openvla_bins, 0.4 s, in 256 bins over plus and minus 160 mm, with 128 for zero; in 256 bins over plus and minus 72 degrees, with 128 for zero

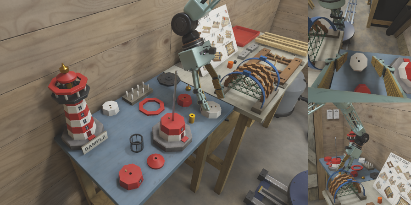R 252 -11 942, 39 89 24, -70 45 -55, 103. Camera 664, 0 -77 -64

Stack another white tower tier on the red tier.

128 148 144 128 128 128 149
